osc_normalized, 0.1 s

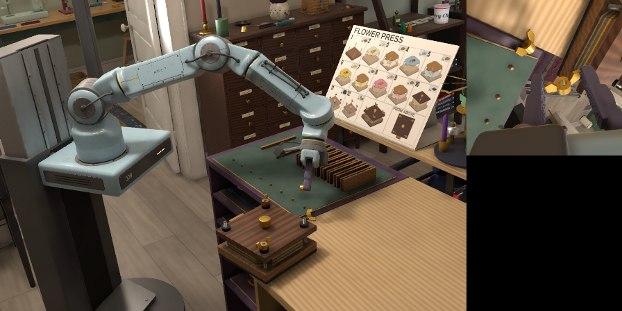R 722 2 83, 1 -56 -83, 22 -81 55, 37. Base. Camera 1143 -1207 788, -42 80 -42, 90 42 -10

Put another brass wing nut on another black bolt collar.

[0.031, -0.058, 0.013, -0.036, -0.072, -0.076, 0.23, 0.000, 0.000, 0.000]
